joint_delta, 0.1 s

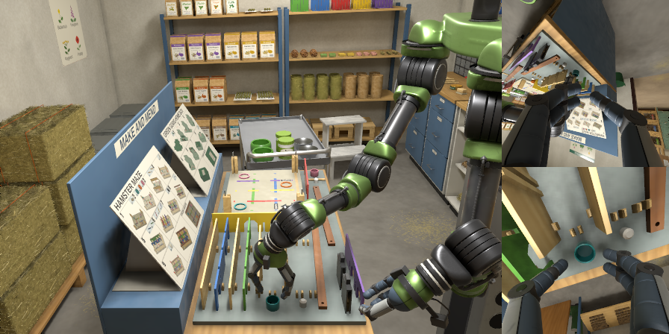R joints -45 44 50 -35 -76 -115, 592 207 939, -3 1 -100, -96 30 3, 51, tips 0 -35 146, 12 34 147, -12 34 147. L joints 61 9 130 40 -98 -154, 405 468 1118, 46 -50 -73, 67 74 -8, 13, tips 0 15 146, 12 -14 146, -12 -15 147. Torso joints 682. Base. Camera 617 1110 1710, 2 -91 -40, -100 0 -4

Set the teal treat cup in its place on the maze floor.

R500499498499503502501t500499500i500500500m500500500 L500500500501500500501t500500500i500499500m500500500 B500500500
